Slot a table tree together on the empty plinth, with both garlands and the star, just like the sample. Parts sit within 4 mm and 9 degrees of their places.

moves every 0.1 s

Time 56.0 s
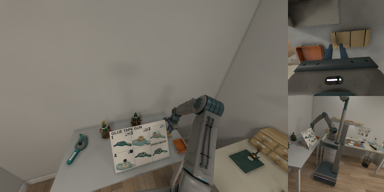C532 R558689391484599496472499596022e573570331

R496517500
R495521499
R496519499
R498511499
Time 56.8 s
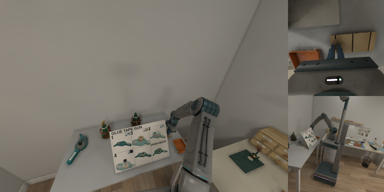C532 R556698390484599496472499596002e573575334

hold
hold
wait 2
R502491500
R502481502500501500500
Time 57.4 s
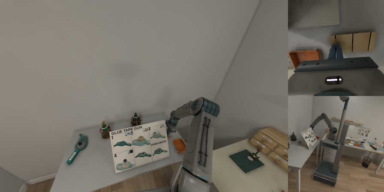C532 R557697390484599496472499596002e573575334

R497472507500504500500
R490469513500507500500
R483470518499512500500
R479474520499516500500
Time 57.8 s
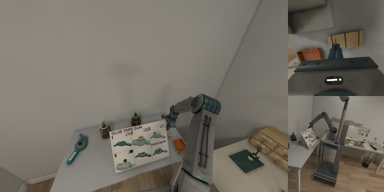C532 R553684395484599497483500598002e569568332

R476478521500518500500
R474480520500518500500
R473481519500519500500
R472482520500519500500
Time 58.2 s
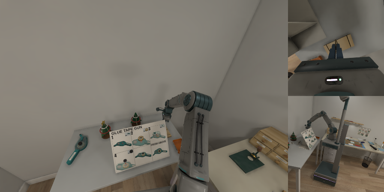C532 R542676404483599502510500600002e559565333

R471483519500518500500
R471484518500518500500
R470485517500518500500
R470485517500519500500
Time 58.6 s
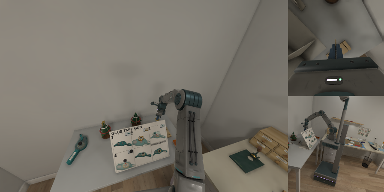C532 R530669411484599506536500593002e549564335

R469486516501519500500
R468486515501518500500
R468486515500518500500
R468487514500518500500
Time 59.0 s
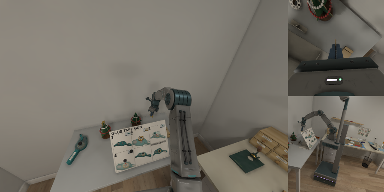C532 R517663418487599510560500580002e538563336

R467488513500518500500
R466488512500519500500
R466489512500519500500
R466490511500518500500
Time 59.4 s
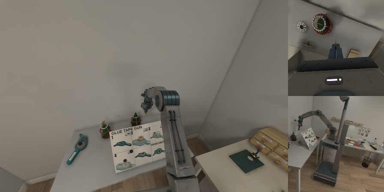C532 R504658423489599513578500563002e526565337

R466490510501518500500
R465490509501518500500
R463493507500517500500
R462496507500514500500
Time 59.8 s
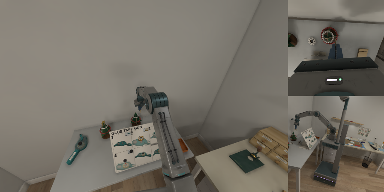C532 R488654427494598516593500538002e514569337

R470501505500509500500
R481504502
R492504501500501501500
hold
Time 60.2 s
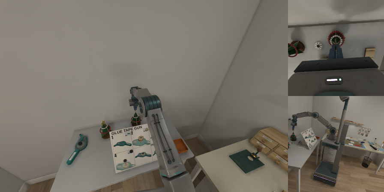C532 R478655428495598517595500530002e508574338

hold
hold
R501504499500501500500
R501508498
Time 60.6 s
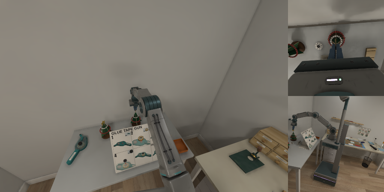C532 R478656428495598517596500529002e508574339

R501510499
R500510499500500499500
R500511500
R500512500
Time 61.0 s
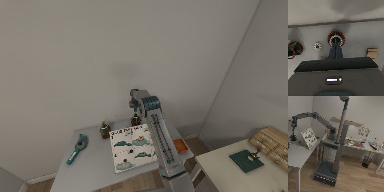C532 R479660428496599517596499529002e507575339

R500511500
R500509500
R500505500
hold
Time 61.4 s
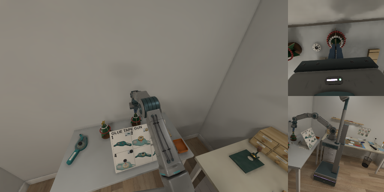C532 R479663428496599517596499529002e507576340

hold
R500500499500500500516
hold
hold
hold
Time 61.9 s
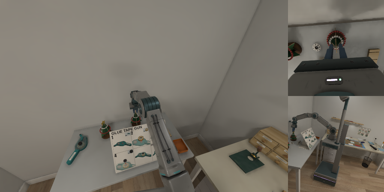C532 R478664428496599517596499529018e507576340

R500498500
R500491500
R501481500
R502467497
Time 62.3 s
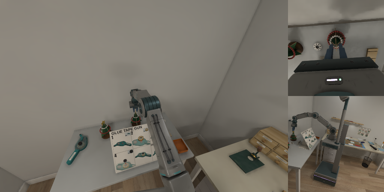C532 R479658428496598517596499529018e507575339

R503457491
R505457481
R508464473
R508475475
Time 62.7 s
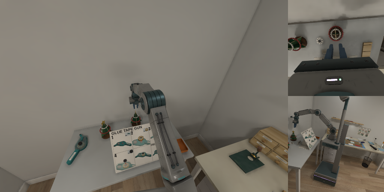C532 R481642419495598517596499529018e510562331

R506485483
R503494492
R501498497
hold
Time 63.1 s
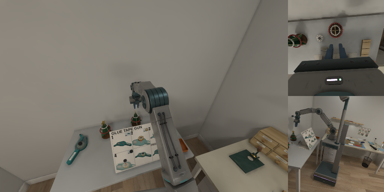C532 R482639416495598517596499529018e512557327

hold
hold
hold
hold
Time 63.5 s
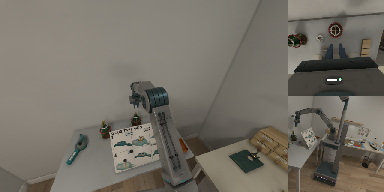C532 R482639416496599517596499529018e512557327

hold
hold
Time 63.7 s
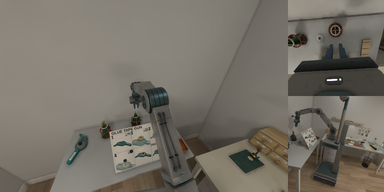C532 R482639416496599517596499529018e512557327

hold
hold
hold
R500500500
done
